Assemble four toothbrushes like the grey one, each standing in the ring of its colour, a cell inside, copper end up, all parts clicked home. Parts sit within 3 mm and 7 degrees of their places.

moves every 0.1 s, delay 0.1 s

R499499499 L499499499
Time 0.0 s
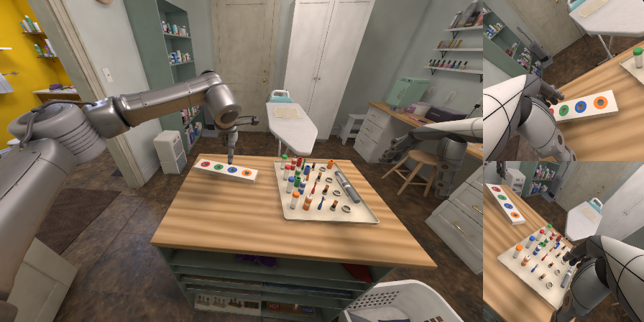C535 R595559320500600500492500600104t509490633i525612635m507613635r489613631e655551248 L492583384500600500508500400104t509510633i525388635m506387635r489387631e413537324

R499497499 L499497499
R499491498e500491500 L499491499e501493501
R499483498e500483500 L499483498e501485501
R499476498e500476500 L499476498e501478501
R499472498e500473501 L499473498e502476500
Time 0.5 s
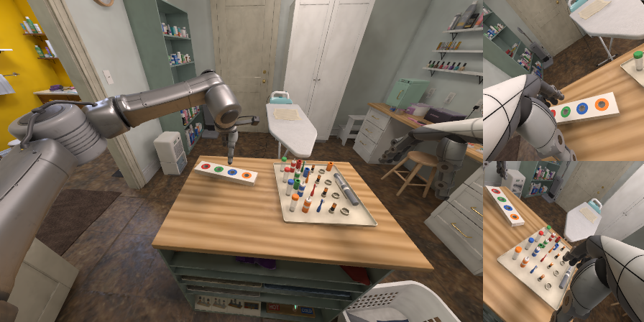C535 R595559320500600500492500600104t509490633i525612635m507613635r489613631e655553248 L492583384500600500508500400104t509510633i525388635m506387635r489387631e413538324

R499470499e499471501 L499470499e502475500
R499474499e500475501 L498475499e502478500
R499479499e500479501 L499479499e501481501
R498479499e500479500 L499479499e501480501
R498477498e500477500 L499477499e502479501
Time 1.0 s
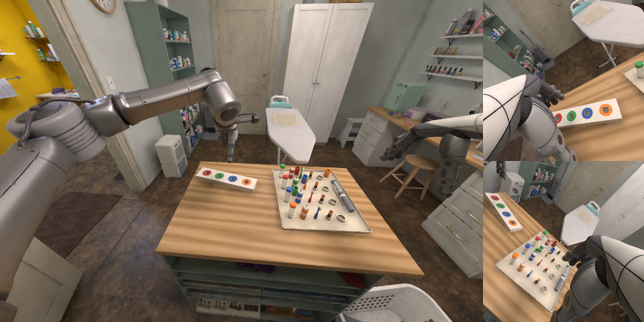C535 R595557321500600500492500600104t509490633i525612635m507613635r489613631e655552249 L492582384500600500508500400104t509510633i525388635m506387635r489387631e413537323

R499478498e500478500 L499477498e501480501
R499483498e500481499 L499482498e501482501
R499490498 L499490499e501489501
R499496499
L499500499
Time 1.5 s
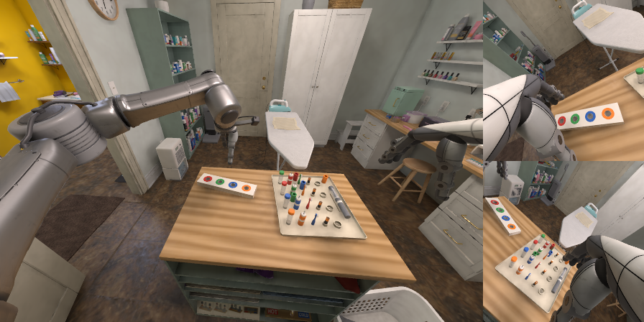C534 R595559320500600500492500600104t509490633i525612635m507613635r489613631e655552248 L492583384500600500508500400104t509510633i525388635m506387635r489387631e413537324

hold
hold
hold
B501501505
B504504519
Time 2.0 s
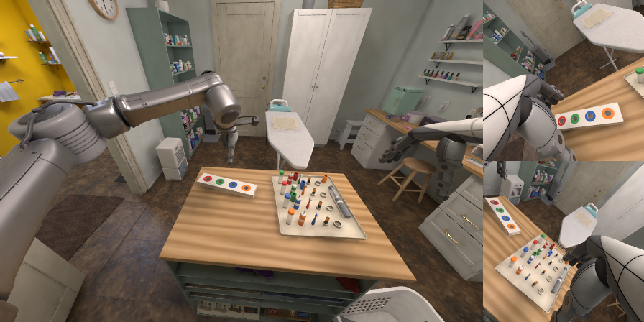C535 R595559320500600500492500600104t509490633i525612635m507613635r489613631e655552248 L492583384500600500508500400104t509510633i525388635m506387635r489387631e413537324

B507507536
B510510551
B512513560
B513514564
B512513560
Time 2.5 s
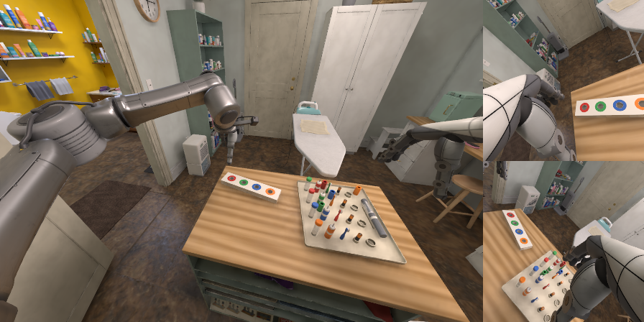C535 R595559321500600499492501600104t509490633i525612635m507613635r489613631e655551248 L492584384500600500508500400104t509510633i525388635m506387635r489387631e413537323

B509510551
B506507536
B503504518
hold
hold
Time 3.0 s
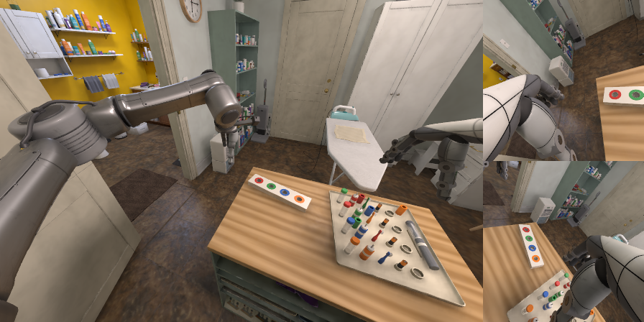C535 R596558320500600500492500600104t509490633i525612635m507613635r489613631e656552248 L493583383500600500508500400104t509510633i525388635m506387635r489387631e414536323

hold
hold
hold
hold
hold
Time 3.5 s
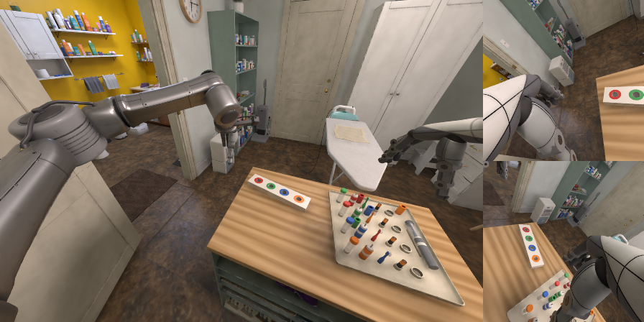C535 R595559321500600500492500600104t509490633i525612635m507613635r489613631e655551248 L492583384500600500508500400104t509510633i525388635m506387635r489387631e413537323

hold
hold
hold
hold
Rr499483501
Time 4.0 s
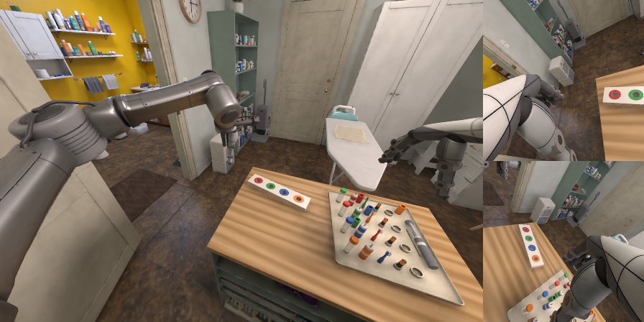C535 R595559321500600500492500600104t509490633i525612635m507613635r489613631e655552248 L492583384500600500508500400104t509510633i525388635m506387635r489387631e413537324

Rr499454491
Ri501500500r500434460
Rr501450443
Rr502477451
hold
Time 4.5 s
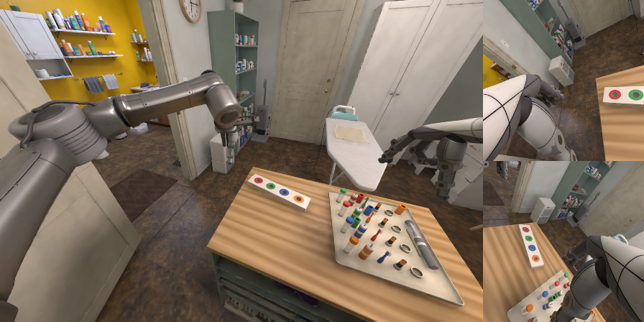C535 R595559320500600500492500600104t509490633i526612635m507613635r488544585e655552248 L492583384500600500508500400104t509510633i525388635m506387635r489387631e413537324

hold
R509508504500503500500t500503501i500499501m500499500r500500498 L497499498
R520517510500507500500t501506501i500495501m500495500 L494499497
R529526515500509500500t501509501i500492501m500492500 L492499495
R534531519501510499500t502511500i500491500m500490500 L490499494
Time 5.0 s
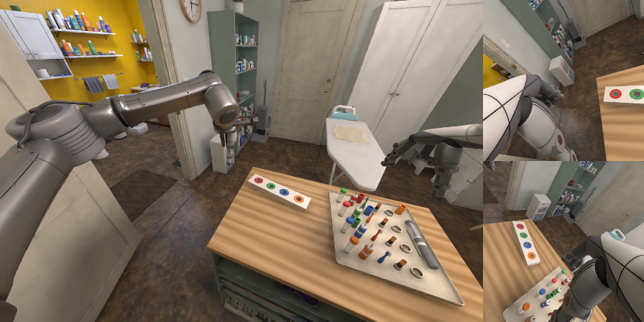C535 R601564324500600499499501600098t509494634i526607636m507610635r489543572e656555247 L491583383500600500508500400104t509510633i525388635m506387635r489387631e412537323

R537533520501510499500t502509499m500489500 L489499494
R537532520501510499500t501509500m500489500 L488499494
R537533521501510499500t501509500i500497499m500489500 L488499494
R538533521501510499500t502510500i500493499m500489500 L489499495
R538533520500510499500t502510500i500490500m500489500 L489499495
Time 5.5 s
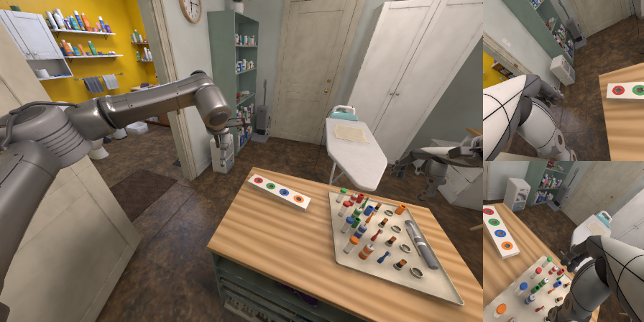C535 R621582335500600500517500599071t512509634i526599636m506593635r489543571e655568243 L485583381500600500508500400104t509510633i525388635m506387635r489387631e407537321

R538534520501510499500t502510500i500490500m500489500 L489499494
R538534521501511499500t502510500i500490500m500489500 L489499494
R537533521501511499500t501509500i500489500m500495500 L489499494
R537533521501510499500t500502500i500489500m500495500 L489499494
R538532521501510499500t500502500i500495500 L488499495
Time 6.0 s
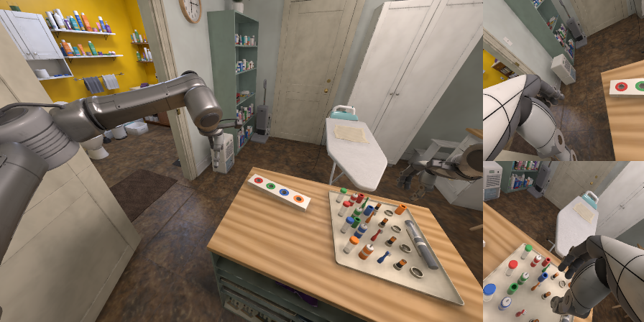C535 R642600347500600499535501594041t514524634i526582636m506579635r489543571e655574243 L480583378500600500508500400104t509510633i525388635m506387635r489387631e401536319

R538533521501511499500t500498500m501500500e496515514 L488499495
R538533521502511499500t500508499i500497499m500496499r500500499e495517516 L489499494
R537533521502510499500t500500501i500498500m500499500r500501500e494518519 L489499494
R537532521501510498500t500502500i500498500r500500499e493517521 L489499494
R537532521501510498500t500498500m500501500r500500501e491518525 L488499494
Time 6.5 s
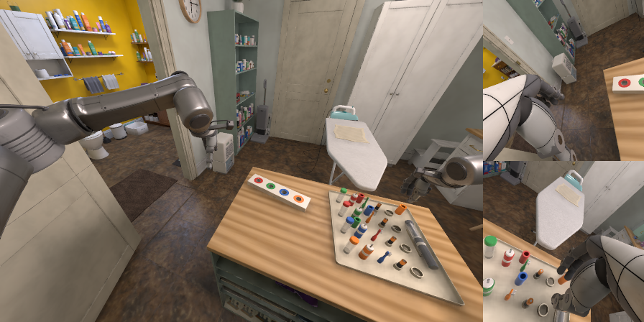C535 R663618359499600500552501586033t515526634i526577635m507575635r489544571e653580250 L474583376500600500508500400104t509510633i525388635m506387635r489387631e396536316

R538532521502510499500m500501500e490517527 L488499495
R537533521502511499500e488517530 L489500495
R537532521501511498500e486516534 L489500494
R534530520501510498500e486510535 L490499494
R529528517501509498500e488502534 L490499495
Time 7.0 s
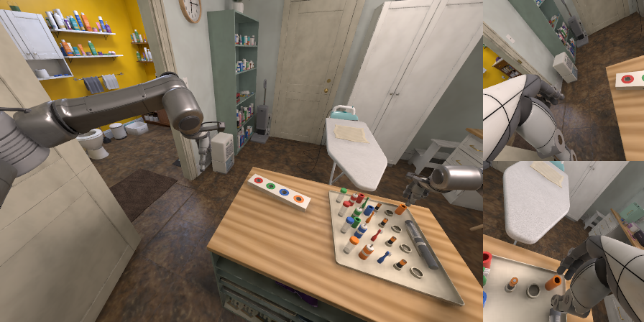C535 R685638371500600500568501573035t514525634i526576635m507576635r489544572e646590268 L468583373500600500508500400104t509510633i525388635m506387635r489387631e390536312

R521524512501508498500e489500527 L492499496
R513519507501507498500 L494499496
R506510503
R501502500501502499500
hold
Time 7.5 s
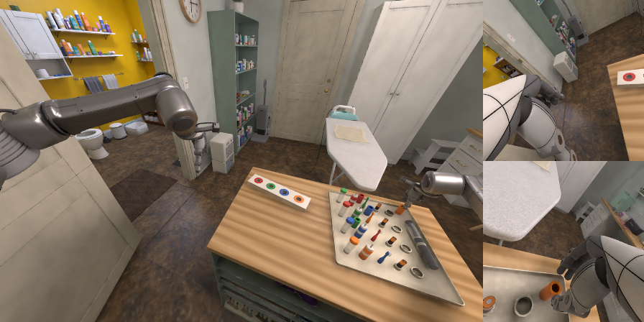C535 R692648375501600500575500566035t514525634i526576635m507576635r489544572e643590276 L466583372500600500508500400104t509510633i525388635m506387635r489387631e388536311

hold
hold
hold
R498497499
R498496499 L498499498
hold
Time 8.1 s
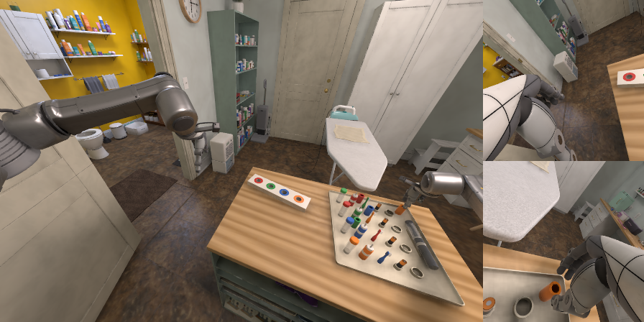C535 R692647375501600500575499566035t514525634i526576635m507576635r489544572e643590276 L466583372500600500508500400104t509510633i525388635m506387635r489387631e388536311

L498498498
hold
hold
R499507499
R499516500
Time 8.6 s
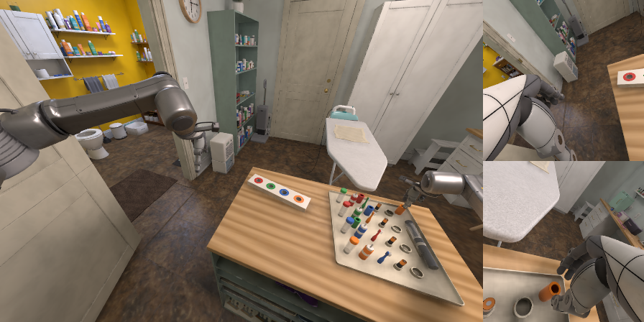C535 R692647376501600500575499566035t514525634i526576635m507576635r489544572e643590276 L466583372500600500508500400104t509510633i525388635m506387635r489387631e388536311

R499518500
R499514500e496502507 L499500499
R499508499e498499505
hold
hold
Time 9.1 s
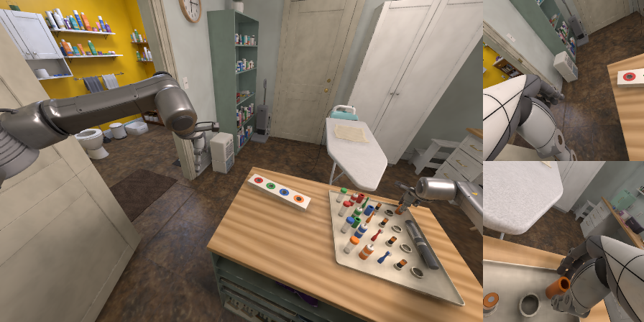C535 R692655376501600500575499566035t514525634i526576635m507576635r489544572e641591278 L466583372500600500508500400104t509510633i525388635m506387635r489387631e388536310

hold
Rt500501500i500498500m500499500
Rt501504500i500495500m500495500
Rt501508500i500492500m500492500
Rt502510500i500490500m500489500
Rt502510501i500495500m500495500
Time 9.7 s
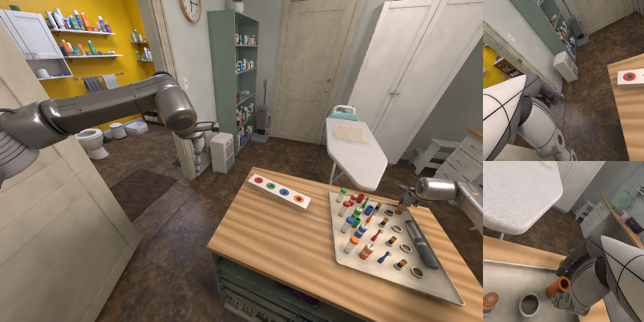C535 R692655376501600500575499566024t515530634i526570636m507570635r489544572e641591278 L466583372500600500508500400104t509510633i525388635m506387635r489387631e388536310

Rt500498500i500495500m500501500
Rt500503498i500498499m500498498r500500499
Rt501508497i499496499m500494498r500500497
Rt501514496i499495498m500493498
Rt501510498i499496499m500495499r500500497
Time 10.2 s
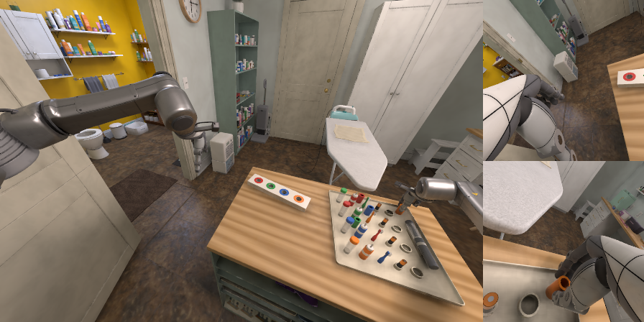C535 R692655376501600500575499566019t515531634i526567636m507568635r489544570e641591278 L466583372500600500508500400104t509510633i525388635m506387635r489387631e388536311

R499497498t501510498r500500497
R499489498t501509498r500500497
R498479499t501509498m500494498r500500497
R495467499501498500500
R491459500500496500500t501509498r500501497
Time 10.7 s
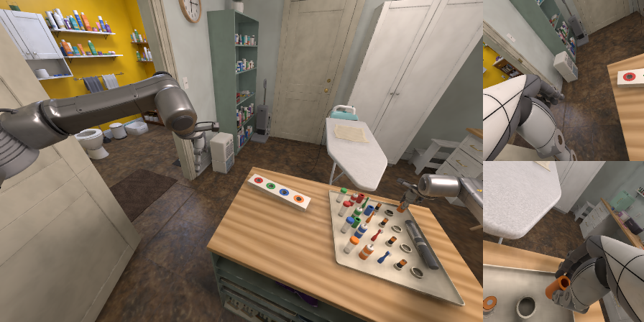C535 R692649376501600501575499566019t516532634i526567636m507568636r489544566e642590277 L466583372500600500508500400104t509510633i525388635m506387635r489387631e388536310

R482455501500496500500t501510497i499495498r500501497
R472456502500495500500t501512496e506486496
R462464504500495501500t501513496i499494498m499493497r500501498e503491497
R454473505500495501500t501514496r500501498e501496501
R450483506500495501500t501514497
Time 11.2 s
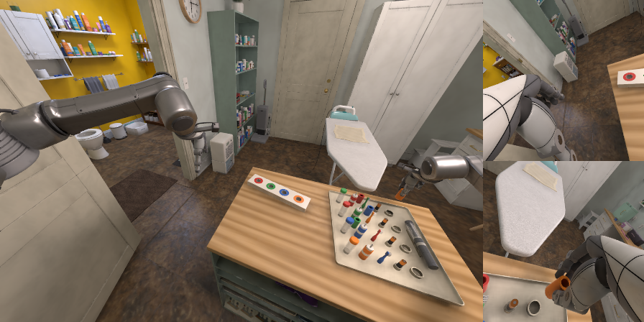C535 R678629378502600501569498572018t516532634i526566635m507567635r489545562e647582272 L466583372500600500508500400104t509510633i525388635m506387635r489387631e388536311

R447490507500495501500t501513496r500501499
R446496507499495501500t501513496
R445501506499495501500t501513496e493509511
R446504506500495501500t501513496e491514513
R446505507500495501500t501513496e489515515
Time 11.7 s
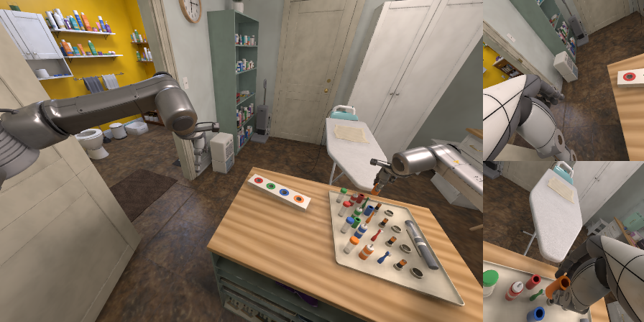C535 R648627382501600501562498579018t516532634i526566635m506567635r489546560e646584274 L466583372500600500508500400104t509510633i525388635m506387635r489387631e388536311

R446506507500495500500t501513496e488514517
R447507506500495500500t501513497e487513518
R447507506500495500500t501513497m500492497e485514520
R447507506500495501500t501513497e483515521
R447507506500495501500t501513496e481516522
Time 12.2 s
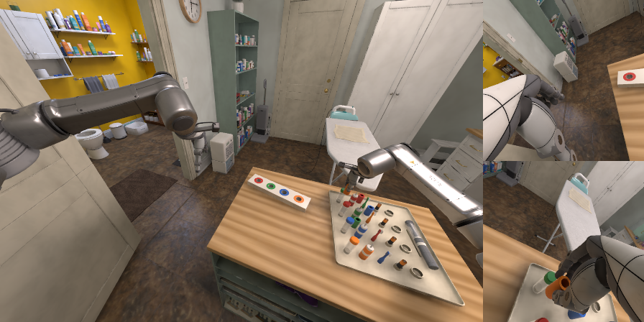C535 R622631386501600501555498583018t516532634i526566635m506567635r489546560e641589281 L466583372500600500508500400104t509510633i525388635m506387635r489387631e388536311

R447506506500495500500t501514496
R447507506499496500500t501514496
R447507506500495501500t501513496e476514524
R448507506500495501500t501513496e474515523
R448509505500495500500t501513496e473514523
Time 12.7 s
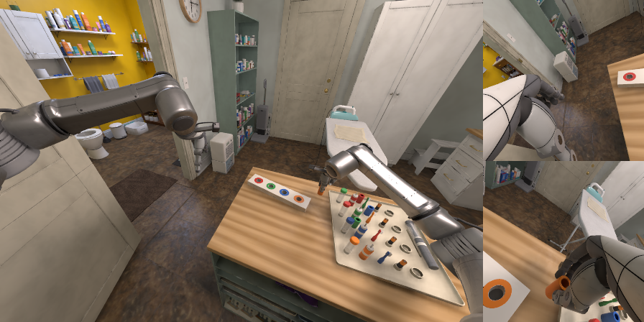C535 R595636390501600501548499588018t516532634i526566635m507567635r489546560e631597292 L466583372500600500508500400104t509510633i525388635m506387635r489387631e388536310

R454513505500496500500t501513496e475514519
R463517504500496500500t501513497e478514514
R476518502501496500500t501513497
R488516500501497500500t501513497
R497510499t501514496
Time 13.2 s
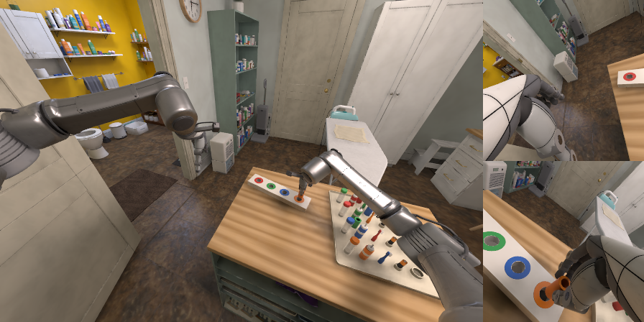C535 R575645392501600501541499591018t516532634i526566635m507567635r489546560e620604299 L466583372500600500508500400104t509510633i525388635m506387635r489387631e388536310

Rt501514496
Rt501514496
R499498499t501514496
Rt500514496
R499500499t500514496
R500502500t500514496
R500503500t500514496
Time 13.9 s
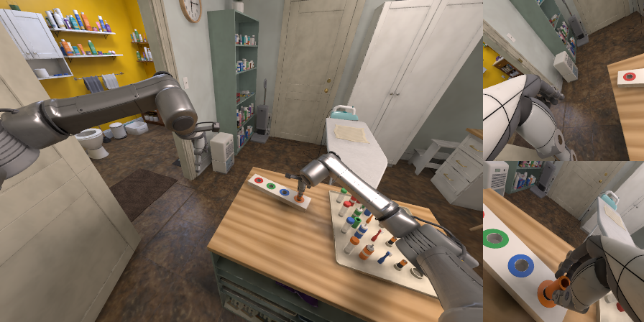C535 R575646393501600501541499591018t516532634i526566635m507567635r489546560e620605299 L466583372500600500508500400104t509510633i525388635m506387635r489387631e388536310

R499504499t500514496
R499505498t500514496
R499505499t500514496
R499503499t500514496
Rt500514496
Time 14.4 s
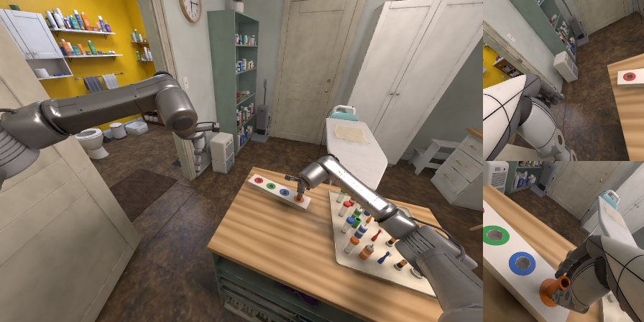C535 R575649393501600501541499591018t516532634i526566635m507567635r489546560e619605299 L466583372500600500508500400104t509510633i525388635m506387635r489387631e388536310

Rt500514496
Rt500514496
Rt500514496
Rt500514496
R500499498t500514496
Rt500514496
Rt500514496
